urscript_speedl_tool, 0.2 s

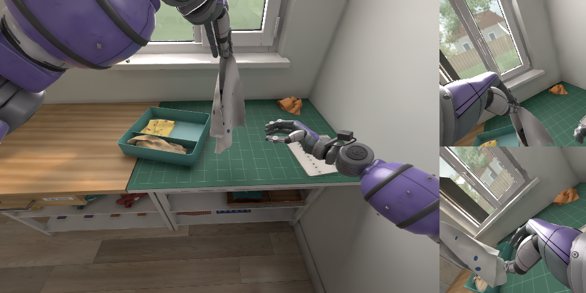R 159 344 407, -96 21 17, 17 0 99, 36, tips 15 21 124, 21 72 126, 4 72 125, -13 73 121. L 16 117 431, 25 91 33, -3 34 -94, 0, tips 13 -43 124, 22 -49 125, 3 -50 125, -13 -47 122. Base. Head 2 45. Camera 515, 0 71 71, 100 0 0

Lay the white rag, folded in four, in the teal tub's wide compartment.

speedl(in_tool([0.001, 0.001, 0.005, -0.13, 0.00, 0.03]), a=5) # right
rq_move(163) # right
set_thumb([0.000, 0.000, 0.000]) # right
set_index([0.000, -0.005, 0.000]) # right
set_middle([0.000, -0.005, 0.000]) # right
set_ring([0.000, -0.005, 0.000]) # right
speedl(in_tool([0.000, 0.000, 0.000, 0.00, 0.00, 0.00]), a=5) # left
rq_move(255) # left
set_thumb([0.000, 0.000, 0.000]) # left
set_index([0.000, 0.000, 0.000]) # left
set_middle([0.000, 0.000, 0.000]) # left
set_ring([0.000, 0.000, 0.000]) # left
set_base([0.000, 0.000, 0.00])
set_head([0.00, 0.00])
